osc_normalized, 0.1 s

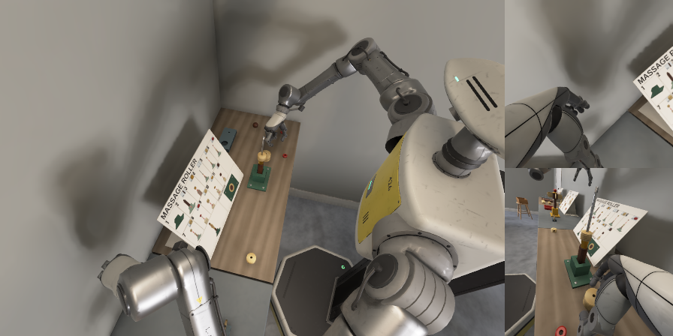R 490 -376 102, -30 19 -94, 52 85 1, 31, tips 14 17 124, 17 82 124, 7 47 80, -11 43 71. L 582 397 340, 0 0 -100, -100 0 0, 104, tips 9 10 133, 25 -112 135, 7 -113 135, -11 -113 131. Base. Camera 302 432 982, 21 -56 -80, -91 -40 4

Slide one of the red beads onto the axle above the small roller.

[-0.021, -0.050, -0.071, 0.004, 0.001, 0.073, 0.53, -0.001, -0.009, 0.000, 0.000, -0.016, 0.001, 0.000, 0.000, 0.000, 0.000, 0.000, 0.000, 0.000, 0.000, 0.000, 0.000, 0.000, 0.000, -1.00, 0.000, 0.000, 0.000, 0.000, 0.000, 0.000, 0.000, 0.000, 0.000, 0.000, 0.000, 0.000, 0.000, 0.000, 0.000]
